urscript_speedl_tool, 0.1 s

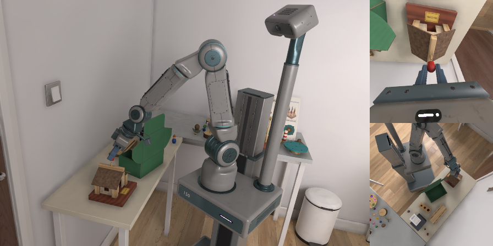R -250 578 1032, -50 86 0, -1 0 -100, 21. Base. Camera 758, 3 37 93, 100 -9 0

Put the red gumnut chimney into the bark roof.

speedl(in_tool([0.004, 0.003, 0.017, 0.00, 0.00, 0.00]), a=5)
rq_move(255)
set_base([0.000, 0.000, 0.00])
